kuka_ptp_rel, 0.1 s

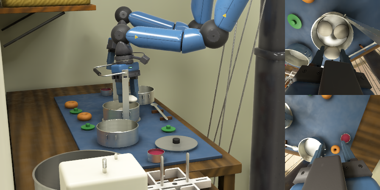R joints 21 -2 110 11 -98 -43, 449 -314 142, 23 11 -97, 42 -91 0, 58. L joints -29 19 76 -6 -102 -34, 484 17 99, -5 14 -99, -88 -47 -2, 52. Torso joints 843. Base. Camera 905 1519 523, -29 -92 -26, -95 30 -1

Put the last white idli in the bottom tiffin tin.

R: PTP_REL {A1 0.11, A2 0.03, A3 -0.07, A4 0.05, A5 0.01, A6 -0.09}
L: PTP_REL {A1 0.12, A2 0.33, A3 -0.63, A4 0.09, A5 0.16, A6 0.08}
L: GRIP(50.8)
